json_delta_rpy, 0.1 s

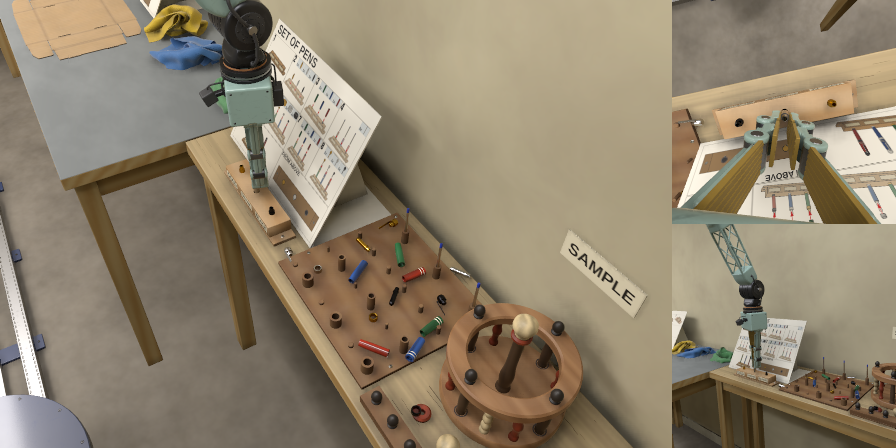R 776 -2 72, 0 0 -100, 34 94 0, 11. Camera 453 -895 869, 35 61 -71, 87 -49 0

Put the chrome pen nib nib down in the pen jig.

{"arm": {"position": {"x": 0.0, "y": 0.0, "z": -3.6}, "grip": 0.00}}
